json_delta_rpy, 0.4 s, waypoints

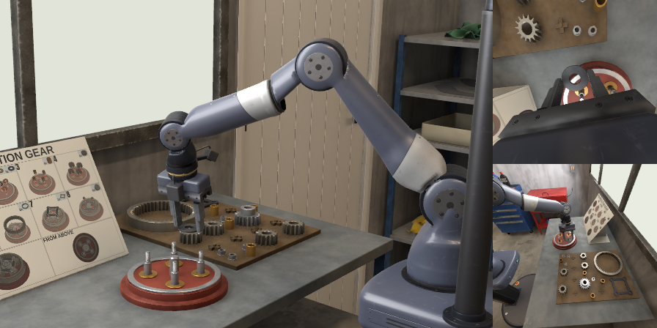R 580 197 112, 3 -21 -98, -99 -15 0, 49. Base. Camera -532 1414 673, 60 -76 -25, -78 -62 2

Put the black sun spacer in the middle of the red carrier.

{"arm": {"position": {"x": -44.6, "y": 90.9, "z": -6.9}, "rotation": {"roll": -0.2, "pitch": 0.0, "yaw": -6.1}, "grip": 0.36}}
